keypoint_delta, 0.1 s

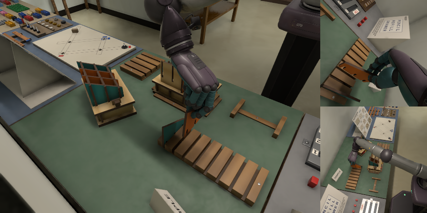R 71 335 337, -14 97 -18, 78 0 -63, 1, tips 14 39 124, 24 54 126, 5 55 125, -10 42 56, -22 42 51. Base. Camera 1277, -2 69 72, 100 2 0

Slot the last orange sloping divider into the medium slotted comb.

R494440551506501496499501502t503520493i497489495m500491496r500500501l501500500 B500500500
